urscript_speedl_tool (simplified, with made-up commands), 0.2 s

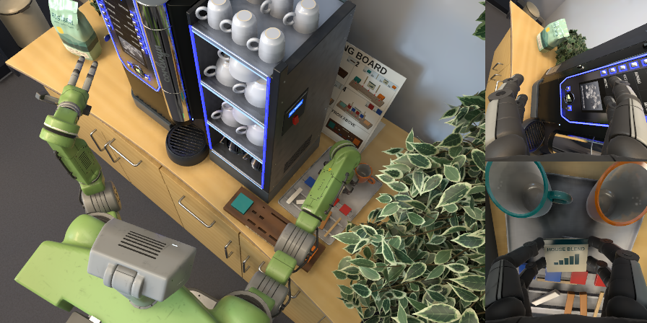R 311 1455 656, 9 99 12, 83 0 -56, 64, tips 18 -40 146, 18 40 146, -18 40 146, -18 -40 146. L -483 1053 786, -9 44 89, 46 -78 43, 126, tips 18 74 147, 18 -74 147, -18 -74 147, -18 74 147. Base. Camera 1493, -1 89 45, 100 2 0

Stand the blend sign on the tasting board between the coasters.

right: speedl(in_tool([-0.104, -0.044, -0.050, -0.01, 0.62, 0.04]), a=5)
right: rq_move(157)
right: set_thumb([0.000, -0.006, 0.000])
right: set_index([0.000, 0.005, 0.003])
right: set_middle([0.000, 0.005, 0.003])
right: set_ring([0.000, -0.005, 0.000])
left: speedl(in_tool([0.001, 0.000, -0.002, 0.00, 0.00, 0.00]), a=5)
left: rq_move(0)
left: set_thumb([0.000, 0.000, 0.000])
left: set_index([0.000, 0.000, 0.000])
left: set_middle([0.000, 0.000, 0.000])
left: set_ring([0.000, 0.000, 0.000])
set_base([0.000, 0.000, 0.00])
